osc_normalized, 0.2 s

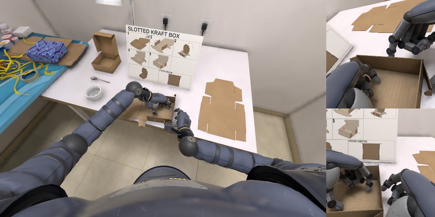R 421 -75 755, 49 43 -76, 80 -57 19, 48, tips 15 4 124, 15 89 125, 7 44 74, -10 40 66, -22 39 59. L 480 -30 728, -21 -11 -97, -44 90 0, 40, tips 14 -11 120, 15 -88 122, 7 -43 74, -10 -41 66, -21 -39 60. Base. Head -5 58. Camera 116 -6 1345, 53 -4 -85, -8 -100 0

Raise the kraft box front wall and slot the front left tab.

[0.051, -0.010, 0.001, 0.003, -0.001, -0.012, 0.01, 0.000, 0.000, 0.000, 0.000, 0.000, 0.000, 0.000, 0.000, 0.000, 0.000, 0.000, 0.000, 0.000, 0.000, 0.000, 0.000, 0.000, 0.000, 0.000, 0.000, 0.000, 0.18, -0.001, 0.007, -0.001, -0.001, -0.007, 0.000, 0.000, 0.000, 0.000, 0.000, 0.000, 0.000, 0.000, 0.000, 0.000, 0.000, 0.000, 0.000, 0.000, 0.000]
